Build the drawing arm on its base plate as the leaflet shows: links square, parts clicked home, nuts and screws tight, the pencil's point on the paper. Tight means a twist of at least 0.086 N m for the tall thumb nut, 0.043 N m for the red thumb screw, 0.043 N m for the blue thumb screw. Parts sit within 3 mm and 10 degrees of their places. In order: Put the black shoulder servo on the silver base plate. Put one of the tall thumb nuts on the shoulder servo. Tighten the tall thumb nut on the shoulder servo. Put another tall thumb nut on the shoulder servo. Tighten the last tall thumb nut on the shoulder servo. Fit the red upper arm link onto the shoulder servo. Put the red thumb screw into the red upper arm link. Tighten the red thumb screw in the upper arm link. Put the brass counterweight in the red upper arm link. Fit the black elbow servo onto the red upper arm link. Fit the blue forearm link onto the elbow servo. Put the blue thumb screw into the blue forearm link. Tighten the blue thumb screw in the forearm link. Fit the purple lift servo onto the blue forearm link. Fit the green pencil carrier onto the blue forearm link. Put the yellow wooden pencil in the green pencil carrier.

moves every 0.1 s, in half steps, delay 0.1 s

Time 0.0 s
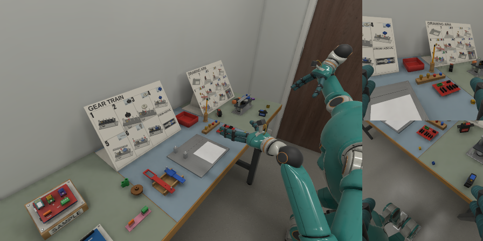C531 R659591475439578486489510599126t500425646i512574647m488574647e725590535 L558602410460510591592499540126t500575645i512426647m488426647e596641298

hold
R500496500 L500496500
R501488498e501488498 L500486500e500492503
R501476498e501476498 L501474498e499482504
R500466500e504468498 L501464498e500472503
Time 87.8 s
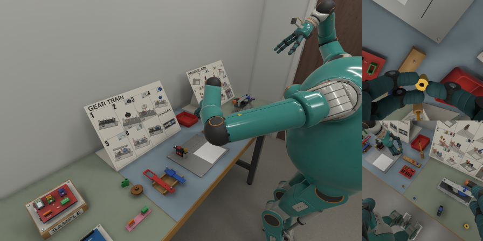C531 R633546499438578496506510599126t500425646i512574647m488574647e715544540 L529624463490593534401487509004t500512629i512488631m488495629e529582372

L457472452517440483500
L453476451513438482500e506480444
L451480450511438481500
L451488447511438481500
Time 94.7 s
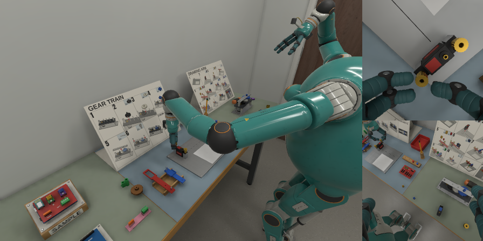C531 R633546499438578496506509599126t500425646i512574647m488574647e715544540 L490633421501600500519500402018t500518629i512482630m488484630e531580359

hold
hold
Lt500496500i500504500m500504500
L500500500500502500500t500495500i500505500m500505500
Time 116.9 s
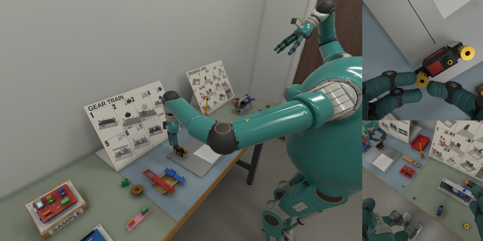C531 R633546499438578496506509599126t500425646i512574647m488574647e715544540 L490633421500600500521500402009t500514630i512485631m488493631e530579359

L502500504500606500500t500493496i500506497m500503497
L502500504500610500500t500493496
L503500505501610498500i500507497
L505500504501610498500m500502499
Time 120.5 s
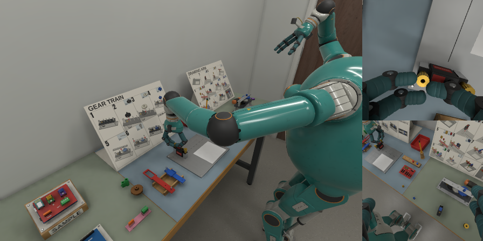C531 R633546499438578496506509599126t500425646i512574647m488574647e715544540 L491633420500600501597500476006t500514629i512485631m488496627e529570356

L506500502500384500500t500505500i500497500m500489502
L506502502500384500500t500504500i500501500
L506502502499384502500t500501500m500492503
L505500504499384502500
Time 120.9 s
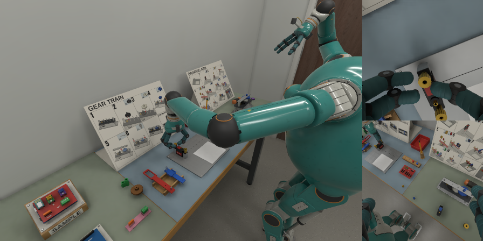C531 R633546499438578496506509599126t500425646i512574647m488574647e715544540 L492633421500600501580500559018t500519629i512482631m488487629e530571356

L503500505500384500500t500499500m500497501
L502500507500384500500
L500500506500384500500
L499500504498386499500e499514507
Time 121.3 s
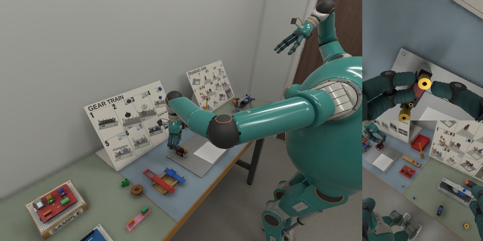C531 R633546499438578496506509599126t500425646i512574647m488574647e715544540 L493633421499600500516500599018t500518629i512483631m488483631e530572356

L498500506497386500500
L498500506499384502500
L496498505499384502500
L496502502500384500500
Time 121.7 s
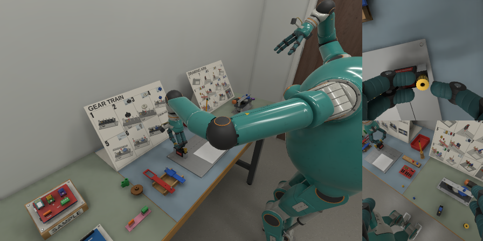C531 R633546499438578496506509599126t500425646i512574647m488574647e715544540 L492633423499600500427500568018t500518629i512483631m488483631e529575358

L495502503500384500500
L494500500499392502500
L497500500499434502500
L499500502500478500500
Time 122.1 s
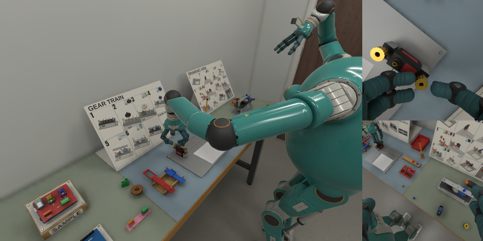C531 R633546499438578496506509599126t500425646i512574647m488574647e715544540 L491633423500600500400500500018t500518629i512483631m488483631e529576359

hold
hold
Lt500495500i500505500m500504500
L500500500500502500500m500505500
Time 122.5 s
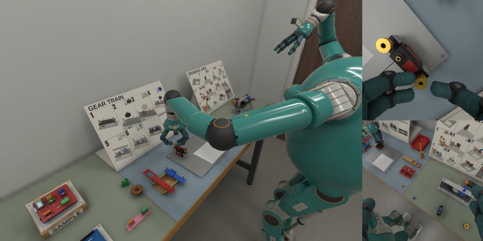C531 R633546499438578496506509599126t500425646i512574647m488574647e715544540 L491633423500600500400500491017t500517629i512484631m488483631e529576359

Lt500495500i500506500m500505500
L500500500500502500500t500496500i500500499m500505500
L500500500500502500500i500499499m500505500
L500502500500506500500t500502500m500505500
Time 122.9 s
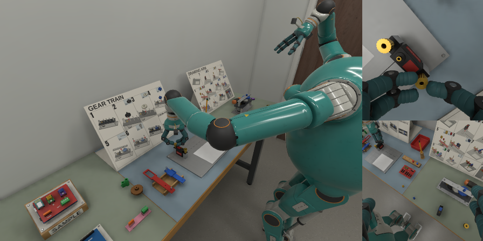C531 R633546499438578496506509599126t500425646i512574647m488574647e715544540 L491633423500600500400500492008t500512630i512485631m488490631e529576359

L501502498500518500500m500505500
L501500498500530500500t500501500m500502500
L501500498500534500500t500497499i500503499m500501499
L502500501500536500500t500493497i500505498m500502498
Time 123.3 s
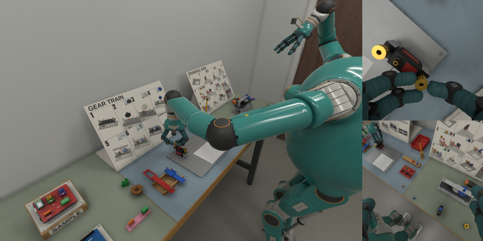C531 R633546499438578496506509599126t500425646i512574647m488574647e715544540 L491633423499600500401499511007t500514630i512485631m488493630e529576359

L502500501501536498500t500492496i500507497m500504497
L503500500501542498500
L506500500500566500500i500507497
L507500498500594500500
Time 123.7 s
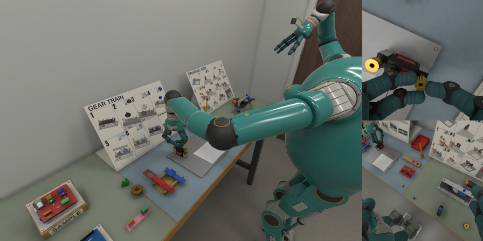C531 R633546499438578496506509599126t500425646i512574647m488574647e715544540 L492633423500600500408500539003t500512629i512486631m488497628e529575358

L507500495500608500500
L505500494500608500500t500493496
L505500491500608500500
L505500491501610498500
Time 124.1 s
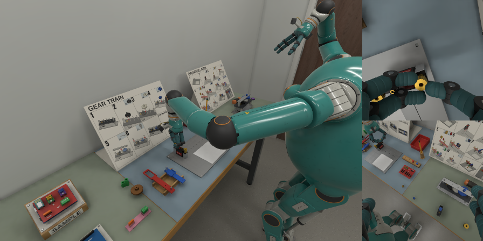C531 R633546499438578496506510599126t500425646i512574647m488574647e715544540 L492633423499600500473500596003t500512629i512486631m488497628e529573357

L504502490501610498500
L502502489500610500500
L499502489500608500500
L498502487498606499500
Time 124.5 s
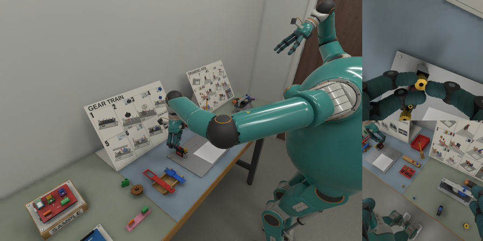C531 R633546499438578496506509599126t500425646i512574647m488574647e715544540 L493633422499600501545499589003t500512629i512486631m488497628e529572356

L495500488500600500500
L494500489500590500500
L492502491500586500500
L492502491500586500500
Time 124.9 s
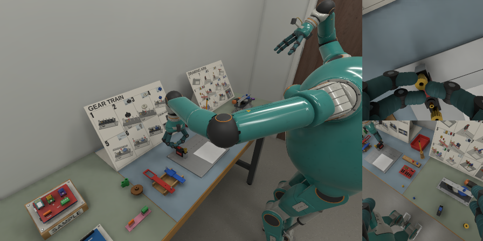C531 R633546499438578496506510599126t500425646i512574647m488574647e715544540 L493633421500600501593500537003t500512630i512486631m488497628e529571356

L489502491500586500500
L488502492500584500500
L490500494500584500500
L488500495500584500500
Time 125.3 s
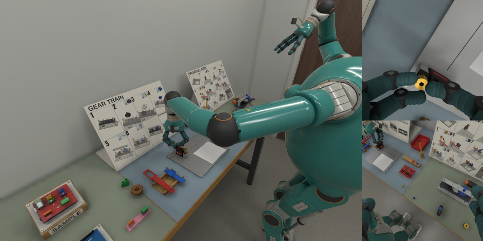C531 R633546499438578496506509599126t500425646i512574647m488574647e715544540 L492633421501600501596500472003t500512630i512486631m488497628e529571356

L490502496500586500500
L489502498502580501500
L491500498500548500500
hold
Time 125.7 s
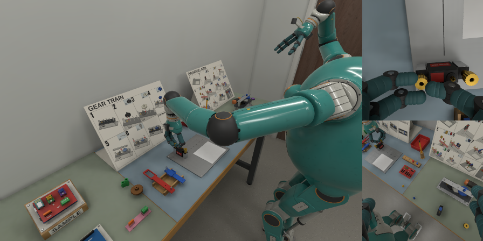C531 R633546499438578496506509599126t500425646i512574647m488574647e715544540 L491633421501600501563500423003t500512629i512486631m488497628e529570357

L493502496499502502500
hold
L493500496500498500500
hold
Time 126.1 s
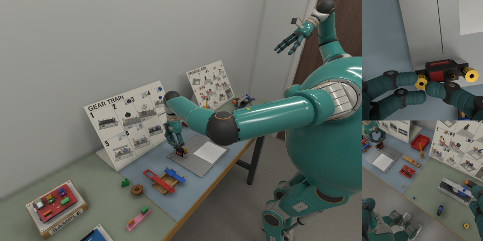C531 R633546499438578496506509599126t500425646i512574647m488574647e715544540 L491633421501600500561500421003t500512629i512486631m488497628e529570357

hold
L493500496499476502500t500495497i500506497
L494500495499450502500t500498499i500502499
L497500495499422502500t500501500i500499500m500499500
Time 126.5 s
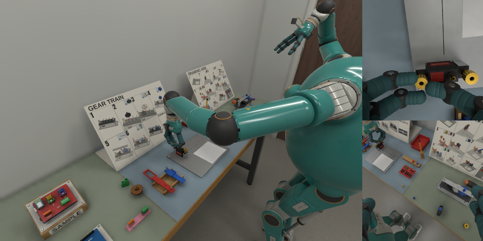C531 R633546499438578496506509599126t500425646i512574647m488574647e715544540 L491633421500600500570500428003t500512630i512486631m488497628e529570357

L498500496500396500500t500502500i500498500m500498500
L503500497500384500500t500503500i500496500m500496500
L506500500499384502500t500504500i500495500m500495500
L506500502499386502500t500505500i500497500m500489502
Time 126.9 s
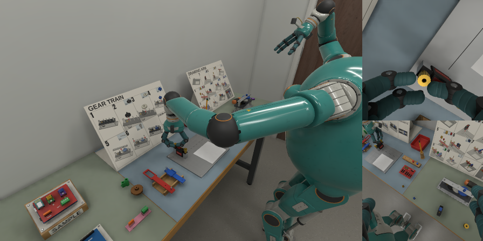C531 R633546499438578496506509599126t500425646i512574647m488574647e715544540 L491633420500600501600500497009t500515630i512483631m488495628e529570356

L506500502500384500500t500505500i500500499
L506502502500384500500t500502499m500492502
L503500503497384500500
L503500505498384499500t500499500i500501500m500498501
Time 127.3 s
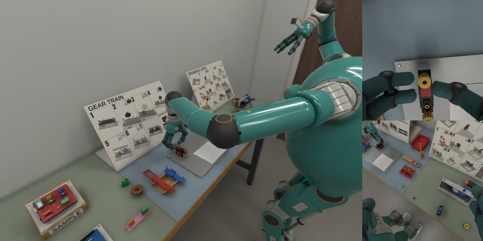C531 R633546499438578496506509599126t500425646i512574647m488574647e715544540 L493634421500600500567500574019t500519629i512482630m488485630e530571355

L502500507500386500500
L500500506499386502500
L500500506499384502500
L498500506499384502500m500499500
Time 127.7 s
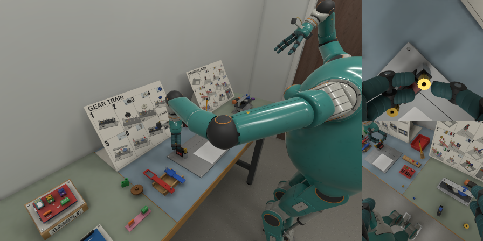C531 R633546499438578496506509599126t500425646i512574647m488574647e715544540 L493633422499600500475500597018t500518630i512483630m488484630e529573357

L496500505500386500500
L496500505500386500500
L496502505498386499500
L495500503497386500500
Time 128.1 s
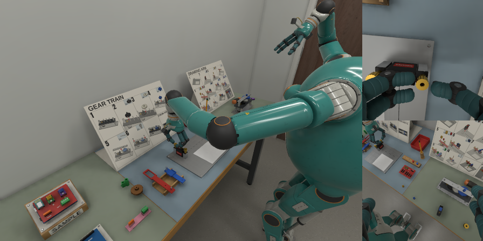C531 R633546499438578496506509599126t500425646i512574647m488574647e715544540 L492634423500600500410500544019t500518630i512483630m488483630e529575358

L494500500499384502500
L494500500499384502500e503514503
L496500499500386500500
L494500498500386500500
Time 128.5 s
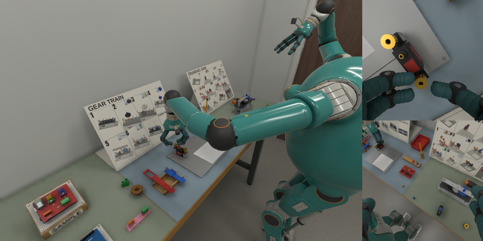C531 R633546499438578496506509599126t500425646i512574647m488574647e715544540 L491633423500600500405500469019t500518630i512483630m488483630e529576359

L494500495499384502500
L497500495497384500500
L498500496498386499500
L500500494500386500500
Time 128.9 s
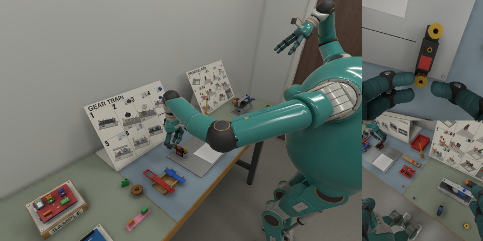C531 R633546499438578496506509599126t500425646i512574647m488574647e715544540 L490633422501600500463500407019t500518630i512483630m488483630e530578359

L500502494499392502500
L500500497499432502500
hold
hold
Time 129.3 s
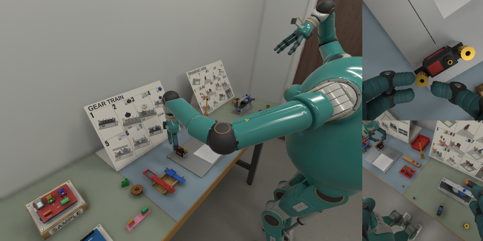C531 R633546499438578496506509599126t500425646i512574647m488574647e715544540 L490633421500600500524500403019t500518630i512483630m488483630e530580359

hold
L500502500t500495500i500505500m500505500
L500504500
L500504500t500495500i500505500
L498502499500502500500t500496500i500499500m500505500
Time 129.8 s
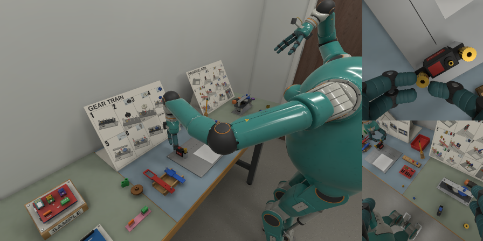C531 R633546499438578496506509599126t500425646i512574647m488574647e715544540 L490634422500600500524500403010t500514630i512486631m488487630e530580359

L500502497m500505500
L501502498500502500500t500502500m500505500
L500500500m500505500
Lm500505500
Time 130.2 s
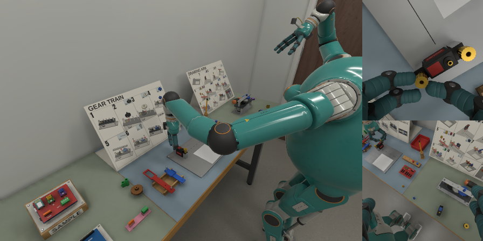C531 R633546499438578496506509599126t500425646i512574647m488574647e715544540 L490634421500600500522500403008t500513630i512484631m488492630e530580358

L500500500500502500500t500495497i500504498m500502498
L500500500500506500500t500490495i500507497m500504497
L499500502500520500500t500487492i500511494m500506494
L500500503500536500500t500491495i500509496m500504497
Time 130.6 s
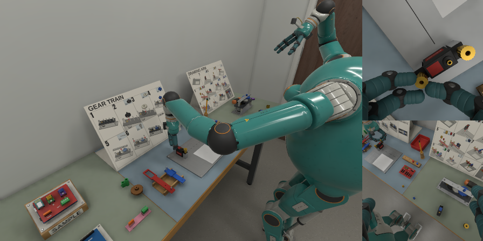C531 R633546499438578496506509599126t500425646i512574647m488574647e715544540 L490634421500600500515500401003t500511628i512485630m488497628e530580359

L499500504501544498500t500490494i500510495m500504498
L499500504501546498500i500511495
L500500506502544501500t500489494i500512495
L502500504502542501500m500503499
